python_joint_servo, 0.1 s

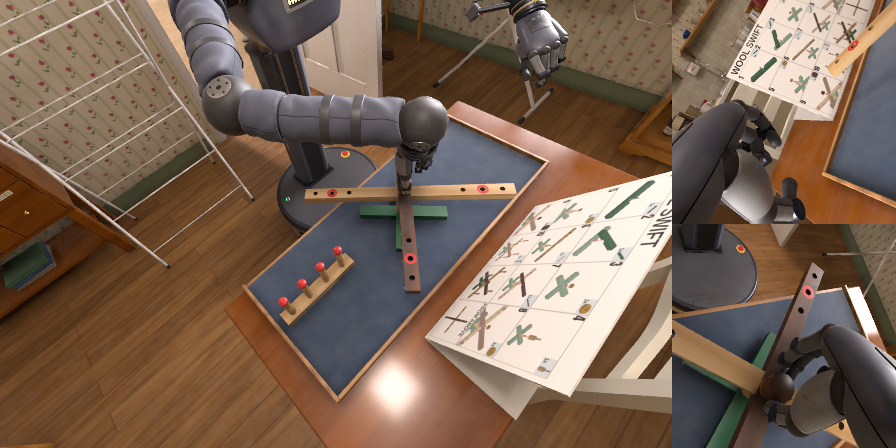R joints 77 25 -80 63 102 -90 -94, 578 -141 134, 14 -16 -98, -64 74 -21, 26, tips 15 25 124, 24 67 126, 7 67 125, -10 40 65, -21 39 59. L joints 70 58 -79 101 57 -33 10, 629 221 185, 38 -1 -93, -71 65 -29, 22, tips 16 -21 107, 17 -72 108, 6 -43 74, -10 -40 66, -22 -39 59. Torso joints 678. Base. Camera 835 -472 659, -47 26 -85, 66 73 -14
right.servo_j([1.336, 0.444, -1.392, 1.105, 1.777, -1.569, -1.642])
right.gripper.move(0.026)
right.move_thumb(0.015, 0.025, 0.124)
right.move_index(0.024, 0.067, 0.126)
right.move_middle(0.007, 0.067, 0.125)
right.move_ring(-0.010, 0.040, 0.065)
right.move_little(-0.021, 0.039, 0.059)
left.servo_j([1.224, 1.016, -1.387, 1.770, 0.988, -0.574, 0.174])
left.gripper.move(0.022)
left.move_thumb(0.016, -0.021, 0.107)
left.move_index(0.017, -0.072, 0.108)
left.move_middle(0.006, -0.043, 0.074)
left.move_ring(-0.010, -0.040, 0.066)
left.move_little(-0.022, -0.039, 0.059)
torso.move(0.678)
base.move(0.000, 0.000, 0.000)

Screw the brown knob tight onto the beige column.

right.servo_j([1.312, 0.513, -1.373, 1.202, 1.749, -1.426, -1.298])
right.gripper.move(0.011)
right.move_thumb(0.016, 0.039, 0.122)
right.move_index(0.023, 0.060, 0.124)
right.move_middle(0.006, 0.063, 0.124)
right.move_ring(-0.010, 0.040, 0.063)
right.move_little(-0.020, 0.039, 0.056)
left.servo_j([1.224, 1.015, -1.388, 1.769, 0.988, -0.573, 0.173])
left.move_little(-0.021, -0.039, 0.059)
